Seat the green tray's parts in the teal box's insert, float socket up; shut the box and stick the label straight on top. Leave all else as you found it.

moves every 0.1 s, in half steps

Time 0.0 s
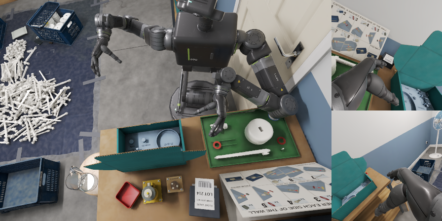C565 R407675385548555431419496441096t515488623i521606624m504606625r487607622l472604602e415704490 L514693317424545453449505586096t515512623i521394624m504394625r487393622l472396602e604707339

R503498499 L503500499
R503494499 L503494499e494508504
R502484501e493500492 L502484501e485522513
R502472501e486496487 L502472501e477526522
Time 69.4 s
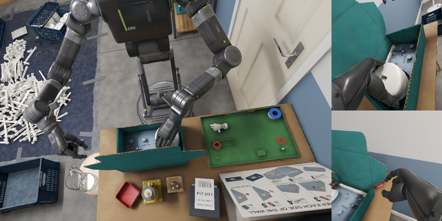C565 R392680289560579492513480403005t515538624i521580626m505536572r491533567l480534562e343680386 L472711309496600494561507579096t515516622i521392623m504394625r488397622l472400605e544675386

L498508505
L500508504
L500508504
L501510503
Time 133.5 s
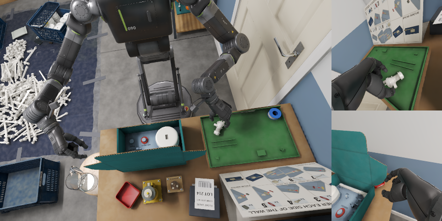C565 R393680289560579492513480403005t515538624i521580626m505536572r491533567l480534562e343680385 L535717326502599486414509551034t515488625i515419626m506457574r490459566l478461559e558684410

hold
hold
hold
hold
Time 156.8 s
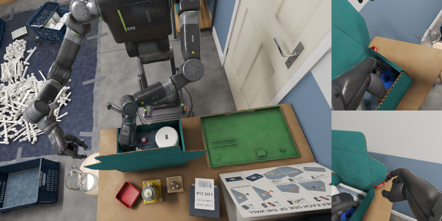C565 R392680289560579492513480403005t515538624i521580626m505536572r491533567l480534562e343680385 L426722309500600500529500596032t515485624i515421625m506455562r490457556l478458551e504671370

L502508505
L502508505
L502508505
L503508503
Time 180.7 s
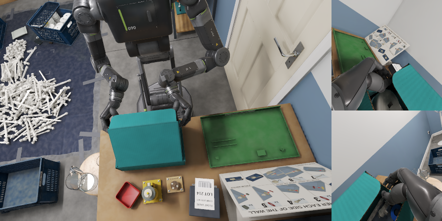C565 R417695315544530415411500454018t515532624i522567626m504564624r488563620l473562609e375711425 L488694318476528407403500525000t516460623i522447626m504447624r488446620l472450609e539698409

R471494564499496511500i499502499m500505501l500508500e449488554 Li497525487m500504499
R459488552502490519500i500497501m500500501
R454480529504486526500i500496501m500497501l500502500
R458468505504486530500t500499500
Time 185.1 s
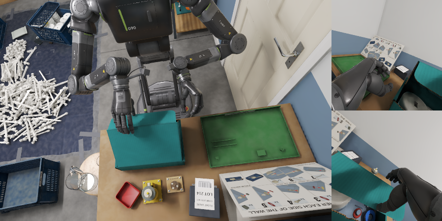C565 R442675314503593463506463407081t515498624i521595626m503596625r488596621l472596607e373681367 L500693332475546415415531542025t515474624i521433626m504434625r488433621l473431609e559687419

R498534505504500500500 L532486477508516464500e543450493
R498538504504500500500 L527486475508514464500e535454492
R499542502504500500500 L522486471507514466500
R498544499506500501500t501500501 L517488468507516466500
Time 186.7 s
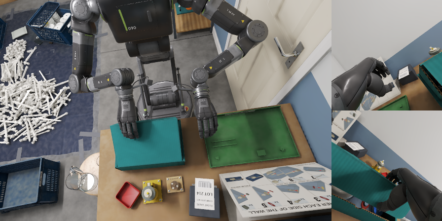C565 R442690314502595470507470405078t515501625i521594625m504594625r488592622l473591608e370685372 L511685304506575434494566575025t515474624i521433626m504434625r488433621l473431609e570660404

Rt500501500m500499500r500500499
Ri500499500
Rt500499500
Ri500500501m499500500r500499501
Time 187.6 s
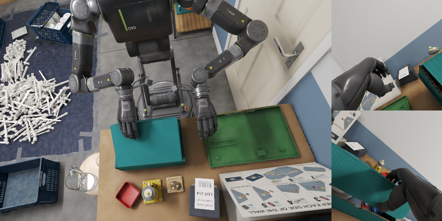C565 R442690314502596471507471405081t515499624i521595626m503595625r488593622l473591608e370685372 L511685304506575434494566575025t515474624i521433626m504434625r488433621l473431609e570660404

hold
hold
hold
R497502501498498499500t500505501i500497500m500498500r500499500
R497502501496496500500t500507501i500496500 L499496502
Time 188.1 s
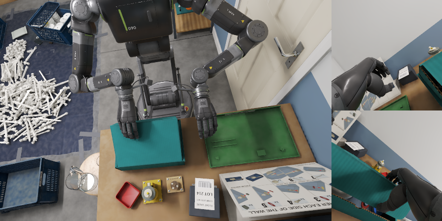C565 R442691314502595470507470405082t515498624i521595626m504595625r487592621l473591608e370685372 L511685304506575434494566575025t515474624i521433626m504434625r488433621l473431609e569660404

R497504501494496499500t500508501m500497500r501498500
R497504503492498498500i500496500
R497506503492500498500t499505500i500495500m500497500
R497508503491500500500t499505500r500498500l500499500
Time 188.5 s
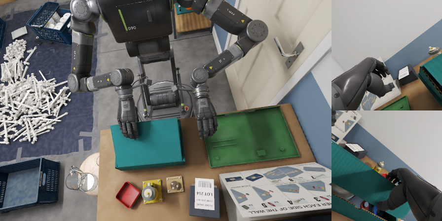C565 R442691314504594466508465407076t516502625i521593625m504594625r488591621l473591608e368686374 L511685304506575434494566575025t515474624i521433626m504434625r488433621l473431609e570660404

R497510503489500499500i500495501m500496501
R497510503489498499500t498505500i500495501l500498501 L497498501
R497512503487500499500t498505500m500496500r500498500 L497498501
R497512501487500499500
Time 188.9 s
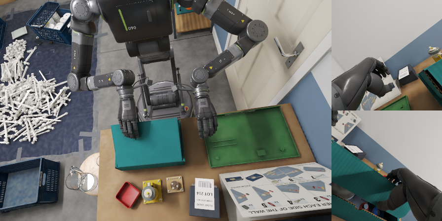C565 R442693314504591458508458410073t515504625i521592626m504591625r488590621l472590609e366688377 L511685304506575434494566575025t515474624i521433626m504434625r488433621l473431609e570660404

Ri500496500
Rt499505500i500496500r500499500
Rt499505500i500496500r500499500l500499500
Rm500497500
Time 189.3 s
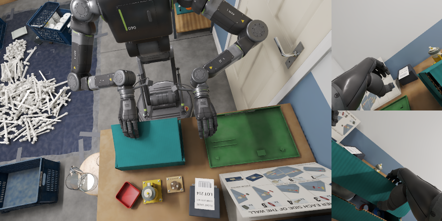C565 R442694314505589455508455411071t515505625i521590626m504590625r488589621l473588609e365689378 L511685304506575434494566575025t515474624i521433626m504434625r488433621l473431609e570660404

R497502501t499505500i500496500r500498500l500499500
R497510503496500500500
R496524509485500500500
R496532514478500499500
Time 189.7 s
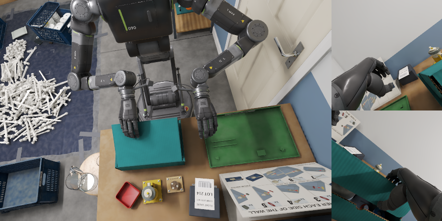C565 R442695315505587451508451413069t515505625i521589625m504589625r488587621l473587609e364690380 L511685304506575434494566575025t515474624i521433626m504434625r488433621l473431609e570660404

R496532514479500497500
R496528509483500499500r500499500
R497524507486500498500
R498516505489500499500
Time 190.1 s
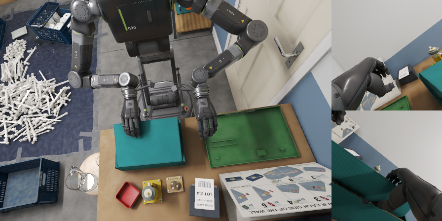C565 R441700316506580440507440420067t515507625i521590625m504589625r488587621l473587609e362694386 L511685305506575434494566575025t515474624i521433626m504434625r488433621l473431609e570660404

R498512504
Rt500503500i500493500m500495500l500497500
Rt500503500
R497506501
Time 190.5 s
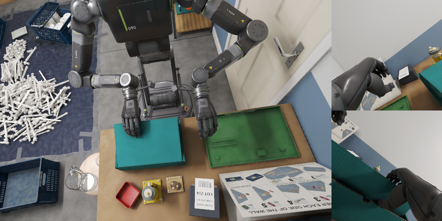C565 R441701316506579438507438422064t515510625i521589625m504589625r488587621l473585610e361694387 L511685304506575434494566575025t515474624i521433626m504434625r488433621l473431609e570660404

hold
R497504501503500499500t500502500i500496500m500497500
R497494501514502502500t500501500i500499500m500499500
R497486501527502504500t500499500i500501500m500501500r500501500l500501500e511486470
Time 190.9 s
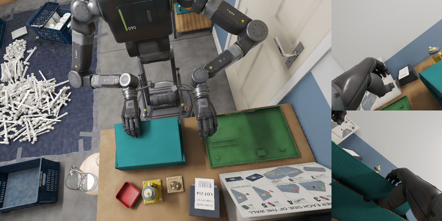C565 R441701316505581441507441420063t515511625i522589625m504588625r488587621l473584609e362694386 L511685305506575434494566575025t515474624i521433626m504434625r488433621l473431609e570660404

R497480503534502502500t500498500i500502500m500502500r500502500l500502500e516480461
R496480505539500502500t500499500i500502500m500503500r500503500l500501500
R496482509540500503500t500499500i500502500m500502500r500503500l500503500
R499486513538500504500t500497500i500503500m500503500r500504500l500503500
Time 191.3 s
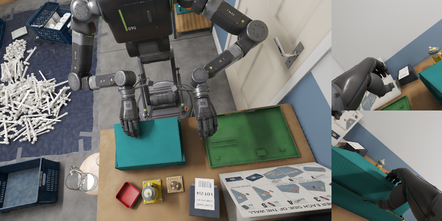C565 R441698318503593464508464407070t515507625i522592625m504592625r488590621l472587610e365690379 L511685304506575434494566575025t515474624i521433626m504434625r488433621l473431609e570660404

R499492511525500503500i500503500
Rt500498500m500501500l500501500
hold
R498500504m500498500
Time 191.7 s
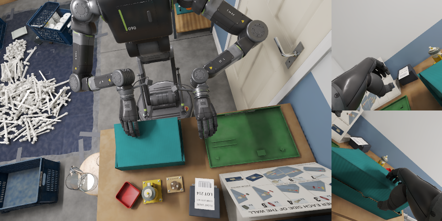C565 R441698319502597474508474404077t514505625i522596625m504597625r488593621l472589609e368689376 L511685304506575434494566575025t515474624i521433626m504434625r488433621l473431609e570660404

Ri500498500m500497500
R498502504500498500500i500497501
R498508505m500496501
R498518508500498500500i500496501m500496501
R498526510498498499500m500495500
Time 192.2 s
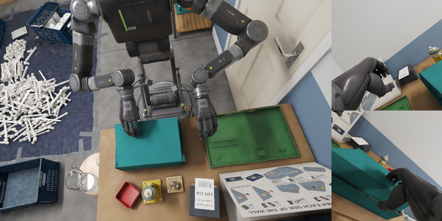C565 R441699320502596474509474404076t514505625i521595625m504596625r488593621l472589609e367690377 L511685304506575434494566575025t515474624i521433626m504434625r488433621l473431609e570660404

R498536514
R496544518496500500500i500497500
R497544516
R498538514
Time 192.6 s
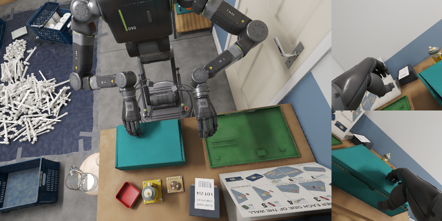C565 R441707322502596471509471405074t514505625i521593625m504594625r488593621l472589609e365693382 L511685304506575434494566575025t515474624i521433626m504434625r488433621l473431609e570660404

R498526508498500499500m500496501
R498518505e490500508
R497512503498500499500i499500500m501496501
Ri500501500
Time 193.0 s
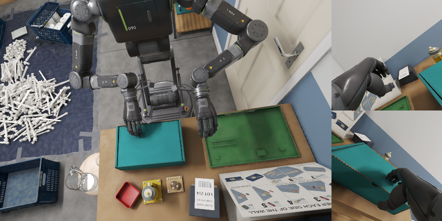C565 R441710323503595469509469405074t514505625i521592625m504594625r488593621l472589609e363693384 L511685305506575434494566575025t515474624i521433626m504434625r488433621l473431609e570660404

Ri500502500
hold
hold
R499478502m500495500 L501508465500504500500t500499501
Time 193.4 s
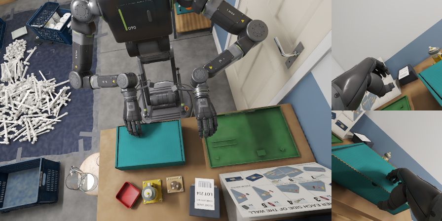C565 R440710323503595469509469406075t514505625i521594625m505595625r488593621l472589609e363693384 L511685304506575434495566575025t515474624i521433626m504434625r488433621l473431609e570660404

R497452501504498500500i500498500 L504520429500510500500
R493436497503492499500t500498500m499498500l500502499 L506526406500512500500
R487446494502484501500m499501500l500504499 L505524408497512501500e472504461
R479456493501474503500t500498500 L504522409497512501500
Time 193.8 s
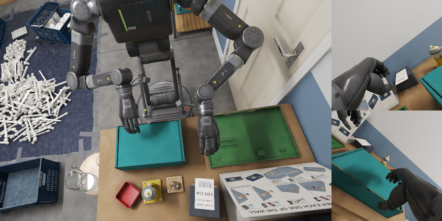C565 R439700323505596471517470406073t514503625i521592625m504591625r488593621l473590609e362690381 L512691286500575433500567575024t515473625i521433626m504434625r488433621l473431609e565662397

R473466492502466501500t501498500l500505498 L504524414498512499500
R468472492502462501500m500501500 L502528424498510499500
R468474492502460501500 L501534435498508499500
R468474492502460501500e430444503 L499540449
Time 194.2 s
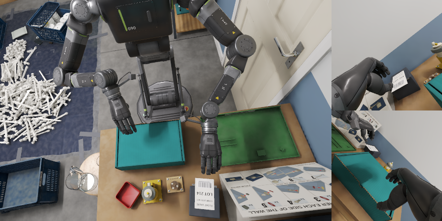C565 R434694321511596474541472413075t515502625i521592625m504592625r488593621l473591608e350682381 L512697271495574433506567574024t515473625i521433626m504434625r488433621l473431609e556664389

R468474492502460501500l499503499 L497542463
R469474490502460501500 L496530480
R470478489502462501500
R468484483502462501500
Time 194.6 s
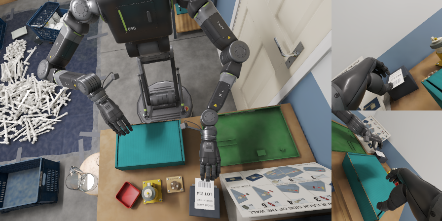C565 R428690319516596479564474427075t515502625i521592625m504592625r488593621l472594608e338671382 L511703267495574433506567574024t515473625i521433626m504434625r488433621l473431609e551669386

R465492480502460501500
R463500474502460501500
R461508469502460501500
R459514464502460501500
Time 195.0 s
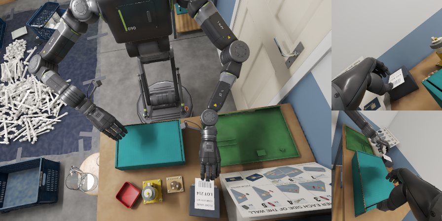C565 R420691313520597485581475447075t515502625i521592625m504592625r488593621l472594608e333663382 L512703267496574433506567574024t515473625i521433626m504434625r488433621l473431609e551669386

R458518461502460501500
R457520459502460501500
R457520459502460501500
R459522459502460501500
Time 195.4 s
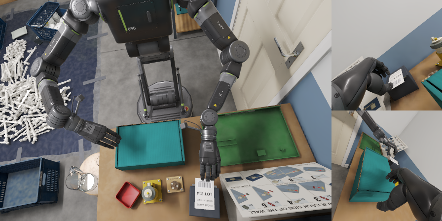C565 R411695304523597493593476471075t515502625i521592625m504592625r488593621l472594608e337663378 L511703267496574433506567574024t515473625i521433626m504434625r488433621l473431609e551669386

R459522459499460502500
R457522459499460502500
R460520462501464503500
R475512478501476503500
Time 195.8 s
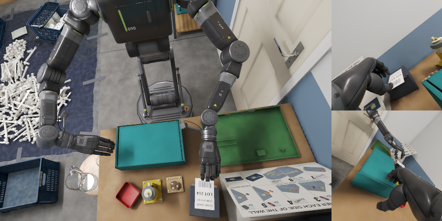C565 R403700296523597500597477496075t515502625i521592625m504592625r488593621l472594608e347663369 L511703267496574433506567574024t515473625i521433626m504434625r488433621l473431609e551669386

hold
hold
hold
hold
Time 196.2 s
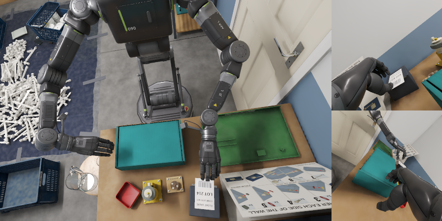C565 R403700296523597500597477498075t515502625i521592625m504592625r488593621l472594608e349662367 L512702267496574433506567574024t515473625i521433626m504434625r488433621l473431609e551669386

hold
L504498502
hold
hold
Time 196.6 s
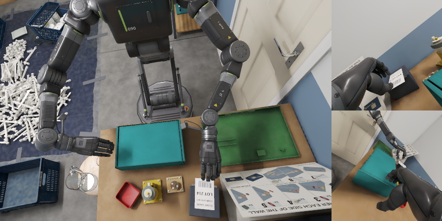C565 R403700296522597500597478498075t515502625i521592625m504592625r488593621l472594608e349662367 L512702267496574433506567574024t515473625i521433626m504434625r488433621l473431609e551669386

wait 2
Rt505502500i500503499m500501500
Rt532521499i501515497m500511501r500504500
Rt553547487i503530489m500530497r498517498l498505498
Rt551570468i504540479m500544489r497531492l494513493
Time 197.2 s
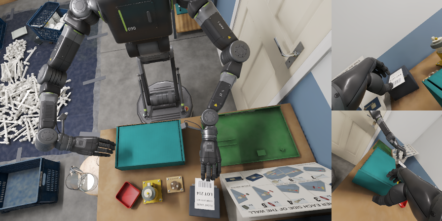C565 R403700296522597500597478498071t546519624i522607622m504604626r487598621l472595607e349662367 L512703267496574433506567574024t515473625i521433626m504434625r488433621l473431609e551669386

Rt518579454i504533478m501547478r496539484l490524483
Rt489562460i503521483m501528484r497531483l490524480
Ri502510490m501513490r498518487l493517485
Rt489510494i501505495m500506494r499510491l497507492
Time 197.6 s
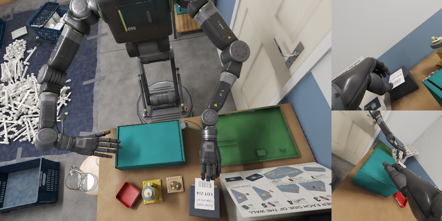C565 R403700296522597500597478498029t562600576i526641599m504648607r483639604l462618591e349662367 L512702267496574433506567574024t515473625i521433626m504434625r488433621l473431609e551669386

Rt493503499m500505495r499506494l499503496
Rl499500500 L500506500
Rl499504495 L501520498
Rt499501500l499504495 L500530496501502503500
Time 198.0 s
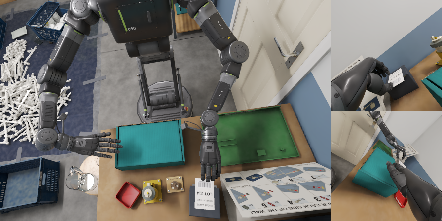C565 R403700296522597500597478498030t555603575i527643597m505653602r482644598l461620589e349662367 L512704267496574433506567574024t515473625i521433626m504434625r488433621l473431609e550670386

L498534495e477518496
L500526491
L499520488
Rt501500499 L500512487
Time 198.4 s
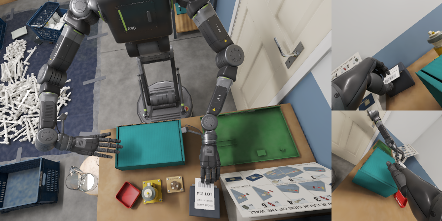C565 R403700296522597500597478498029t555604575i527643597m505653602r482645598l461621588e349662367 L512710264494575434506567574024t515473625i521433626m504434625r488433621l473431609e545673385

L499506484
L500500487
Rt499500500
Rt499500500
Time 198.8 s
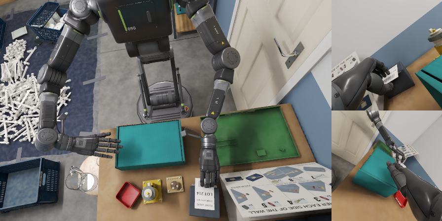C565 R403700296522597500597478498029t556604574i527643597m505653602r482645598l461621588e349662367 L511712261494575434506567574024t515473625i521433626m504434625r488433621l473431609e542674384

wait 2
L501498503
Lt500496500i500504500m500503500r500503500l500503500
Lt500494500i500506500m500505500r500505500l500505500
Rl500499500 Lt500494500i500506500m500506500l500505500
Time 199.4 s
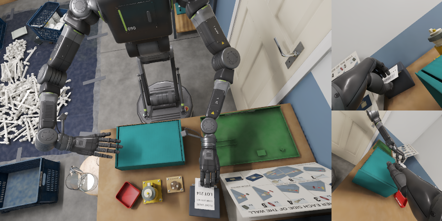C565 R402700296522597500597478498029t555604574i527643597m505653602r482645598l461621588e349662367 L511712262494574434506567574019t515470625i521436626m504436626r488435622l473434609e542674384

Lt500494500i500507500m500506500r500505500l500505500
Lt500494500i500507500m500506500r500505500l500505500
Rl499504495 Lt500494500i500507500m500506500r500505500l500505500
Lt500494499i500507499m500506499r500505500l500506500
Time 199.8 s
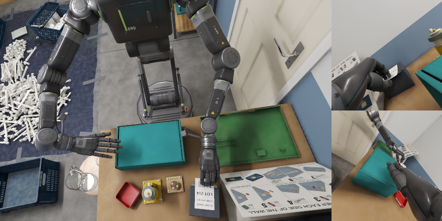C565 R402700296522597500597478498029t555604574i527643597m505653602r482645598l461619590e349662367 L511711262494574433505567574006t515464625i521444626m504443626r488442622l473440609e542674384

Lt500493499i500502499m500501499r500505500l500506500
Lt500494497i499505498m500502498r500508500l500508500
Lt500490497i499506498m500503499
Li499508498m500504499r500501499
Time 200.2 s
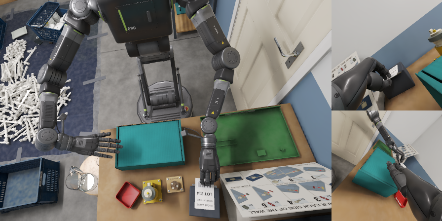C565 R402700296522597500597478498029t555604574i527643597m505653602r482645598l461621588e349662367 L511711261494574433506567574003t515463625i521445626m504444625r487447622l472448610e542674384

Lt501491497i500506498r500503499
Lt501491497i500506498
Lt501491497i499507497r501502499
Lt501490496i499508497m500503498r501503499
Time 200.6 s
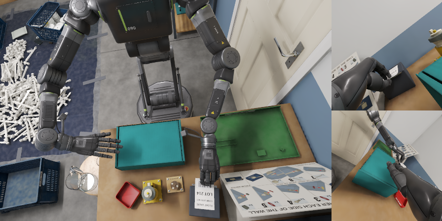C565 R402700296522597500597478498029t555604574i527643597m505653602r482645598l461621588e349662367 L511711261494574433506567574001t515461624i521446626m504444626r487448622l472449609e542674384

Lt501489496
hold
hold
L502488501
